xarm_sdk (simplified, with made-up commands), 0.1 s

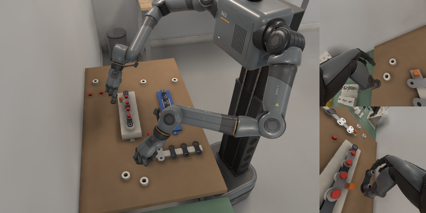R 617 -244 145, 24 -13 -96, 55 84 2, 41, tips 16 7 124, 27 84 125, 6 44 66, -13 41 58. L 622 200 154, 0 0 -100, -99 -17 0, 30, tips 17 -14 124, 26 -78 125, 6 -44 75, -13 -40 67. Base. Camera 821 763 1012, -30 -66 -69, -90 43 -2
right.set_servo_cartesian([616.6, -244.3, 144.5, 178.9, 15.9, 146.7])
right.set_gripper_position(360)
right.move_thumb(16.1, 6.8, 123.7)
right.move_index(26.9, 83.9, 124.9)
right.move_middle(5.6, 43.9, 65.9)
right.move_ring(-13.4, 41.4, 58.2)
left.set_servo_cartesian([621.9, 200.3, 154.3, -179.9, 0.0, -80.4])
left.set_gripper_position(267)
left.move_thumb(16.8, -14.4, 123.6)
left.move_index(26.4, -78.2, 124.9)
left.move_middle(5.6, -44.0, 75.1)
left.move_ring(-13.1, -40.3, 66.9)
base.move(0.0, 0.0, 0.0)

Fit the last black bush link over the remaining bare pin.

right.set_servo_cartesian([575.0, -210.9, 148.3, 178.9, 15.4, 148.7])
right.set_gripper_position(230)
right.move_thumb(18.3, 22.6, 122.9)
right.move_index(25.9, 68.9, 123.2)
right.move_middle(5.6, 43.8, 63.9)
right.move_ring(-13.3, 41.6, 57.7)
left.set_servo_cartesian([621.8, 200.1, 154.5, -179.8, 0.0, -80.4])
left.set_gripper_position(266)
left.move_thumb(16.7, -14.3, 123.6)
left.move_index(26.3, -78.3, 124.9)
left.move_middle(5.6, -44.0, 75.4)
left.move_ring(-13.1, -40.3, 67.6)
